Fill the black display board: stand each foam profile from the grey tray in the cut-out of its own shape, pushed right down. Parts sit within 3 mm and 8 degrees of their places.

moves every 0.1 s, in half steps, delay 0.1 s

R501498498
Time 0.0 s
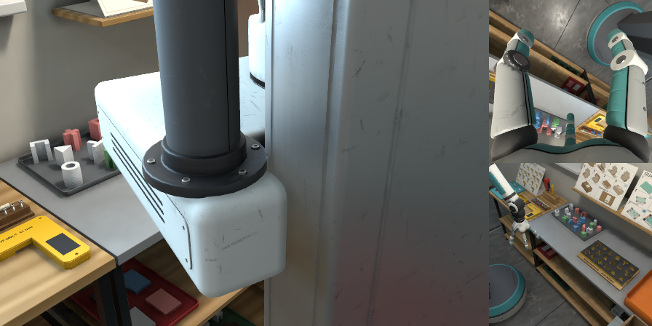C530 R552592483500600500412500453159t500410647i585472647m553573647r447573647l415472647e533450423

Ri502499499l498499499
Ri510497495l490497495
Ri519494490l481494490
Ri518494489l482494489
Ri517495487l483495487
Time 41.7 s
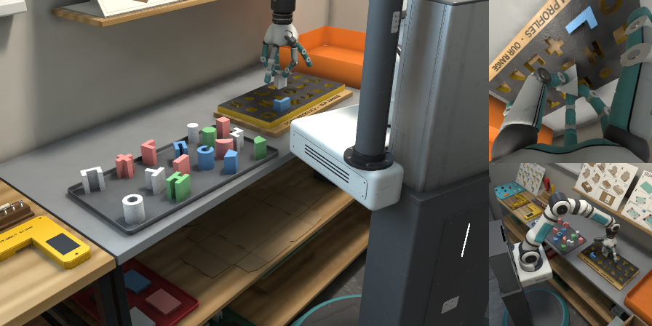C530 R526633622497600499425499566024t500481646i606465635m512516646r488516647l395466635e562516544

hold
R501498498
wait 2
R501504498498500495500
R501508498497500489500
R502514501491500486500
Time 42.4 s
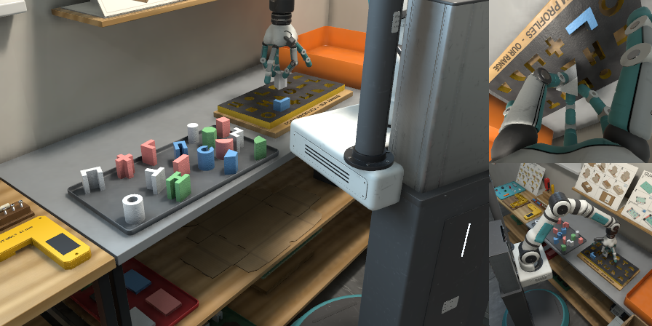C530 R526634622502600498425503566024t500481646i606465635m512516646r488516647l395466635e561517545

R504518502484500487500
R503520504485500490500
R501520503488500493500
R500518500493500496500
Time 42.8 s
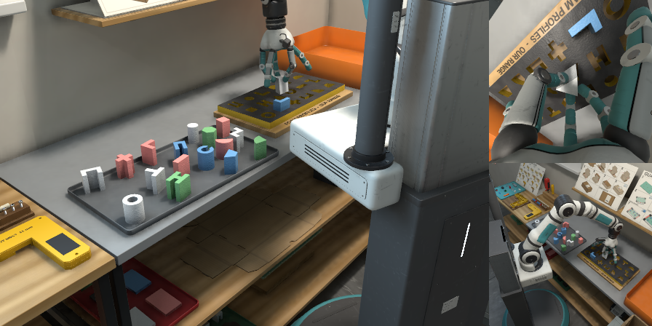C530 R526638623509599488426515565024t500481646i606465635m512516646r488516647l395466635e558522550

R499514502
R498510504
R495508504
R494506506
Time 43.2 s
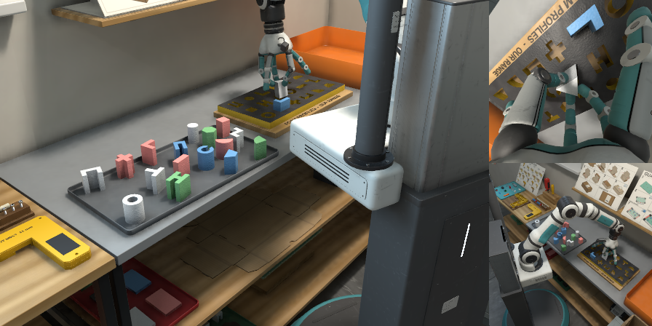C530 R525641623511598486426517565024t500481646i606465635m512516646r488516647l395466635e556525554

R494502506
R496502503
R500504500502500501500
R505506496509500505500
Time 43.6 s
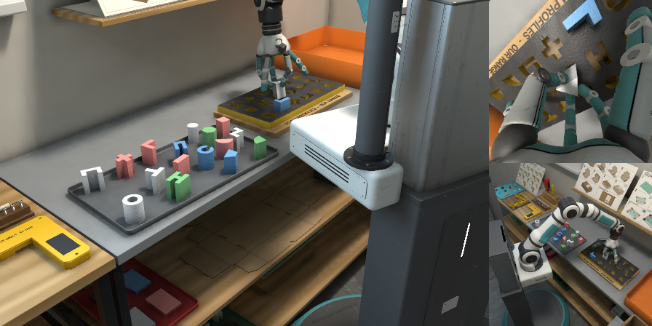C530 R524642624510599486426517565024t500481646i606465635m512516646r488516647l395466635e555526555

R507508490515500510500
R512510486518500512500
R512514486518500512500
R507514490513500509500
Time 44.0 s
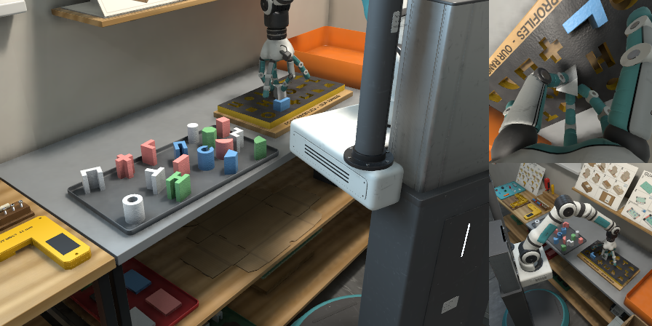C530 R525645622502600499425502566024t500481646i606465635m512516646r488516647l395466635e559521549

R505512496508500507500
hold
hold
hold
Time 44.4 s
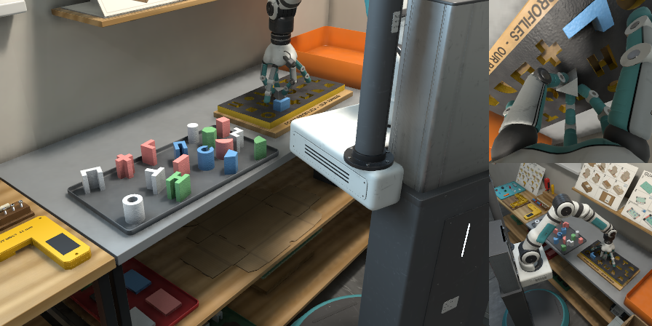C530 R526647622499600502425498566026t500480646i606465635m512517646r488517647l395466635e559520549

Rt500501500m499500500
Rt500501500m499500500r501500500
Rt500499500m500501500r500501500
hold
Rt500499500m501501500r499501500
R503500499t500499500m501501500r499501500
Rt500497500m502503500r498503500
hold
Rt500497500i503499498m501501500l497499498
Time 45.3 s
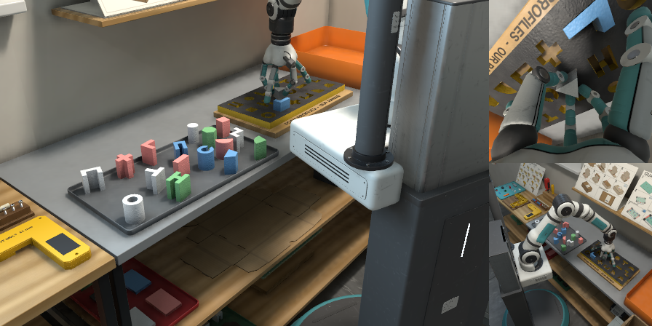C530 R526647622499600502425498566031t500477646i606465635m514519646r486519647l395466635e559520549

Ri505499496l495498496
R501496498i505499496l495498496
R501484498i504499497l496498497
R502470496i503499498m500501500l497499498
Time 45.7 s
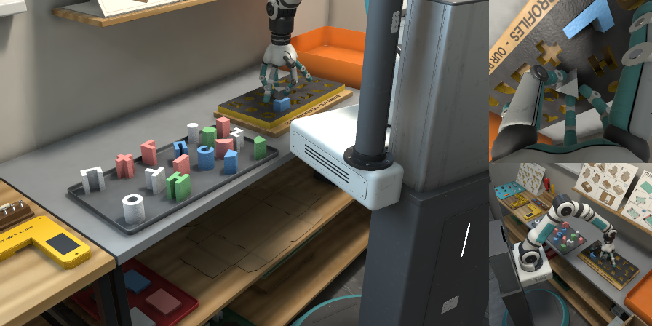C530 R526647622499600502425498566033t500476646i610464631m514519646r485520647l390464631e559520549

R496464486500496500500
R487466470500492500500
R473474445498486499500i501500499
R461484420498478499500l499500499
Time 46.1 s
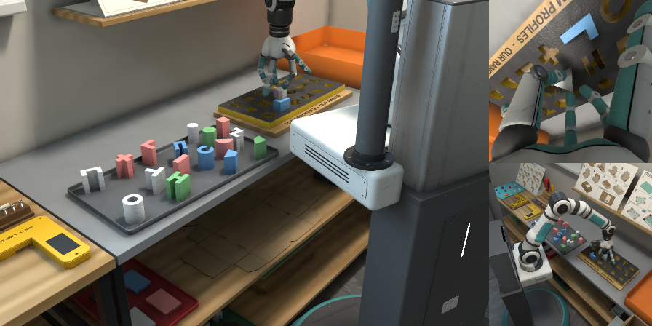C530 R524640617499600502422498563034t500476646i611464631m514520646r485520647l388464630e560517544

R454490405498474499500
R449496396498472499500i502499498
R448498395500470500500l498499498
R449498396497470501500
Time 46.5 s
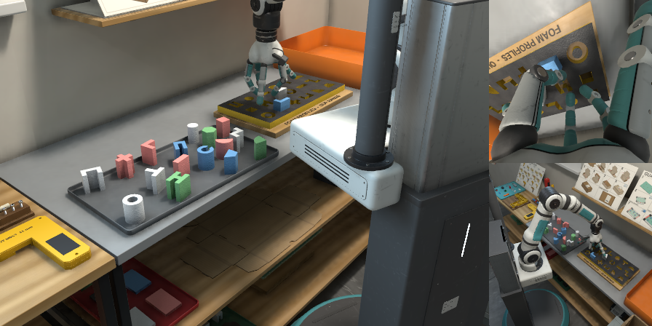C530 R511638593500600502410499543034t500476646i612464630m514520646r485520647l389464631e559510529

R449500396497472501500
R449502396497472501500
R448506395497472501500
R449508397497472501500
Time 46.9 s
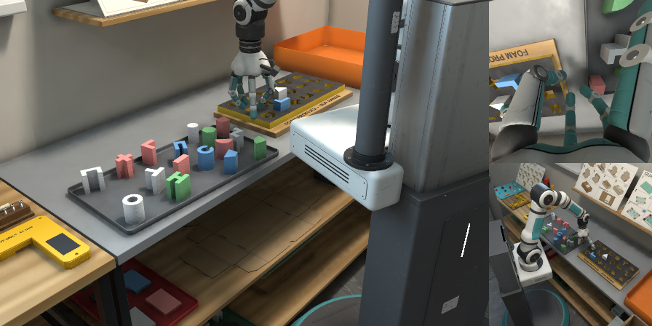C530 R501639572500600501403500525034t500476646i613463629m514520646r485520647l387463629e558508522

R457512407497474501500
R463512421497478501500
R473510445497484501500
R482506465499490502500
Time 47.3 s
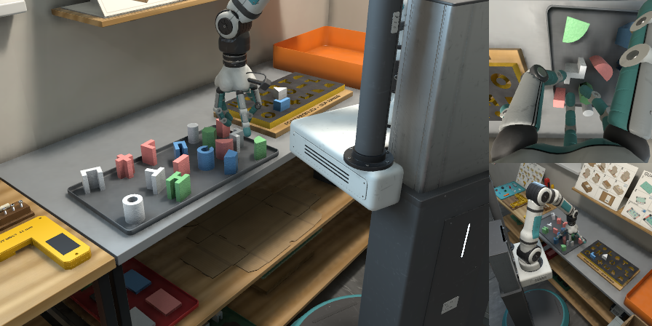C530 R492642553501600500400501507034t500476646i613463629m514520646r485520647l387463629e555508516

R493502483
hold
hold
hold
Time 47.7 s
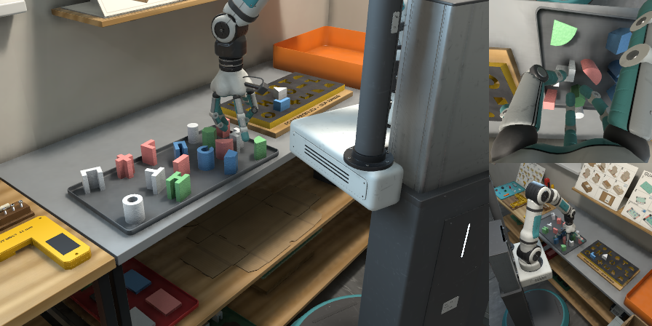C530 R490642550500600500400500504034t500476646i613463629m514520646r485520647l387463629e554508515

hold
R503506499
R503514499500498500500
R502522501
R502528501
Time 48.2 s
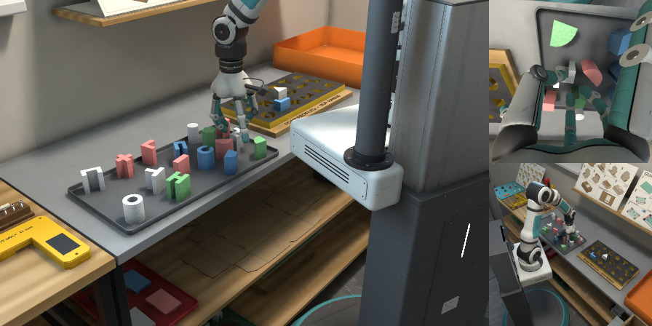C530 R490644550500600500400500504034t500476646i613463629m514520646r485520647l387463629e553508516

R503524499
R503518499
R503508499
hold
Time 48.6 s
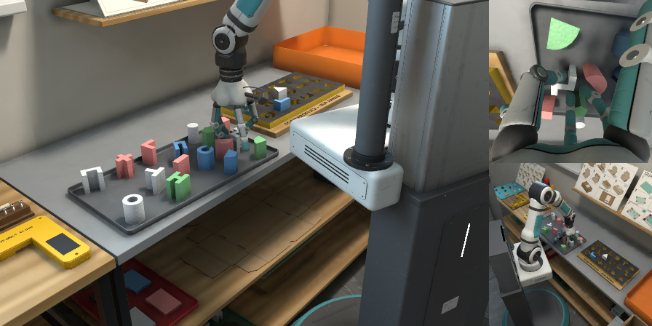C530 R490650550500600500400500503034t500476646i613463629m514520646r485520647l387463629e549510518

hold
hold
Rt500503500m499497500r502497500
Rt500505500m498496500r503496500
Rr503496500
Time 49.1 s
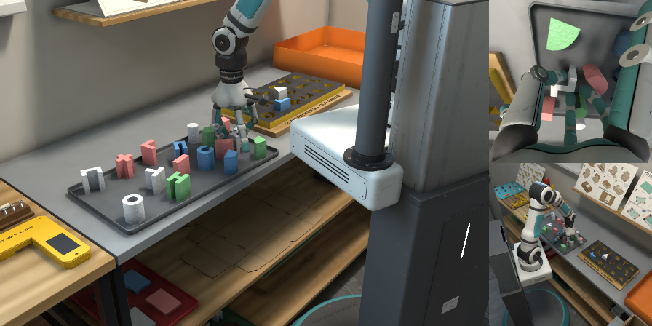C530 R490650550500600500400500503031t500477646i613463629m514519647r486519647l387463629e549510518

Rt500505500m497496500r503495500
Rt500505500m497496500r503495500
Rt500505500m497496500r504495500
Rt500505500m497496500r504495499
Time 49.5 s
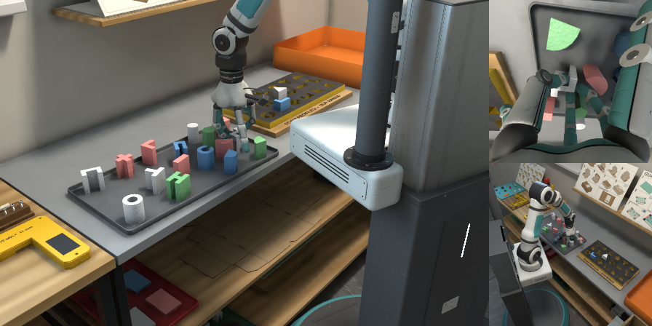C530 R490650550500600500400500503017t500484647i613463629m510514647r490513647l387463629e549510518

Rt500501500m497496500r503497499
Rt500501499m499499499r502498499l501500500
Rt500502499i499500501l501501501
R503494499r501498499l501501501
